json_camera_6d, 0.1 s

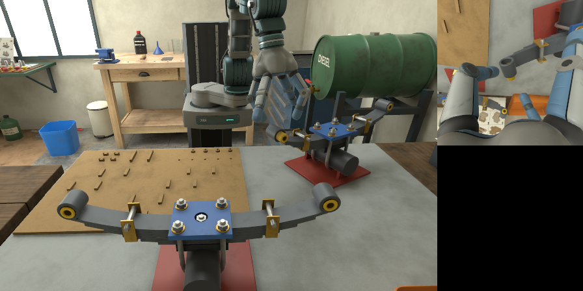R 152 -79 678, 15 96 21, 82 0 -57, 67, tips 0 -43 157, 124 0 138, 0 43 157, -124 0 138. Base. Camera 487, -2 -89 -46
{"arm": {"position": [0.152, -0.079, 0.678], "rotation": [0.546, -0.263, 0.795, 0.824, -0.004, -0.567], "gripper": 0.067, "thumb": [0.000, -0.043, 0.157], "index": [0.124, 0.000, 0.138], "middle": [0.000, 0.043, 0.157], "ring": [-0.124, 0.000, 0.138]}, "base": [0.000, 0.000, 0.000]}

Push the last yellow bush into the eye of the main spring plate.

{"arm": {"position": [0.155, -0.074, 0.675], "rotation": [0.342, -0.295, 0.892, 0.932, -0.017, -0.363], "gripper": 0.067, "thumb": [0.000, -0.043, 0.157], "index": [0.124, 0.000, 0.138], "middle": [0.000, 0.043, 0.157], "ring": [-0.123, 0.000, 0.139]}, "base": [0.000, 0.000, 0.000]}
